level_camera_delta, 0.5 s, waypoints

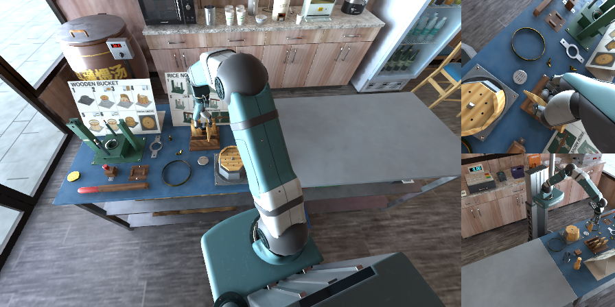R -83 613 580, 60 80 1, -80 60 -1, 3, tips 19 58 116, 22 76 99, 4 78 104. Base. Head -19 56. Camera 835, 0 83 56, 100 0 0

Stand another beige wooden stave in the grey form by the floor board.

R555500470500608500497t501509495i500498500m500499500 B500500500 E501500
